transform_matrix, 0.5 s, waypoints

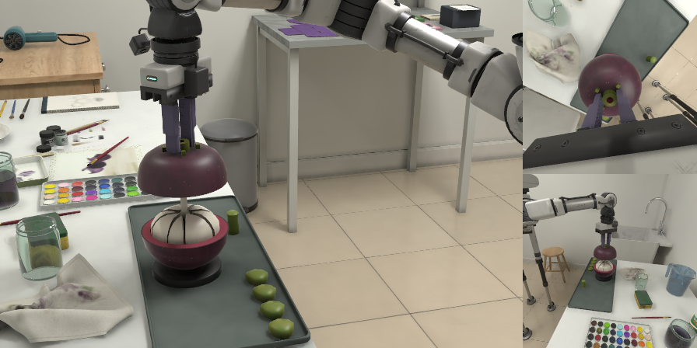R 793 20 222, 0 0 -100, -53 -85 0, 25. Camera 694 1032 568, -2 -93 -37, -100 2 -1
matrix: 0.846 -0.533 0.001 0.793 -0.533 -0.846 0.001 0.020 0.000 -0.002 -1.000 0.222; gripper: 0.025

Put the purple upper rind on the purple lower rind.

matrix: 0.846 -0.533 0.010 0.794 -0.533 -0.846 0.000 0.020 0.008 -0.005 -1.000 0.184; gripper: 0.019
